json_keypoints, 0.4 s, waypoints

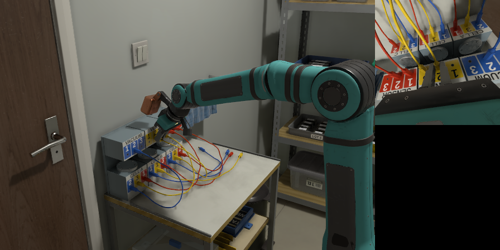R 795 86 189, 55 17 -82, -29 96 0, 12. Base. Camera -284 763 769, 74 -55 -39, -61 -79 -2
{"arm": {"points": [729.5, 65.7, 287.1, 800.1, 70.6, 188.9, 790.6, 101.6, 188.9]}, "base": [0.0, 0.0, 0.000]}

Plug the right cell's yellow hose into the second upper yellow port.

{"arm": {"points": [726.3, 65.8, 287.1, 798.9, 65.9, 189.2, 786.5, 106.5, 189.2]}, "base": [0.2, 0.0, 0.000]}
